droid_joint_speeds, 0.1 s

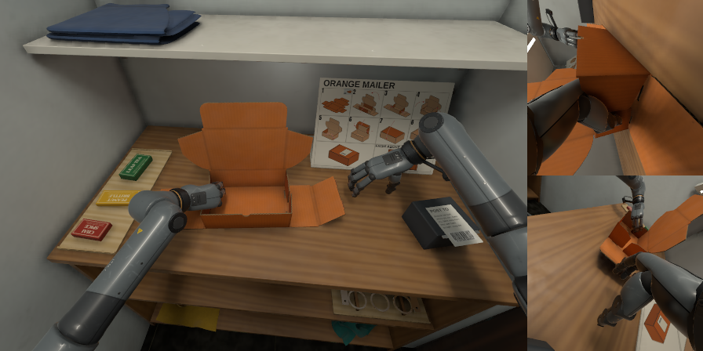R joints 30 49 -13 84 89 -90 -75, 578 -313 76, 8 1 -100, -1 100 1, 85, tips 17 -4 124, 28 97 124, 6 98 125, -17 98 121. L joints 3 29 -20 113 42 -43 -79, 596 156 36, 79 5 -61, -8 100 -1, 0, tips 15 -39 123, 24 -52 125, 6 -52 124, -13 -52 121. Torso joints 641. Base. Head 0 46. Camera 129 -1 597, 70 0 -72, 0 -100 0

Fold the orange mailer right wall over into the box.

[-0.24, -0.12, -0.07, -0.16, -0.16, 0.30, -0.22, 0.12, 0.000, 0.000, 0.000, 0.000, 0.000, 0.000, 0.000, 0.000, 0.000, 0.000, 0.000, 0.000, -0.04, -0.03, -0.02, -0.03, -0.04, 0.19, -0.10, 1.00, -0.010, 0.040, 0.025, 0.005, -0.025, 0.014, 0.000, -0.012, 0.003, 0.001, -0.013, 0.005, 0.001, 0.000, 0.000, 0.00, 0.00, 0.00]
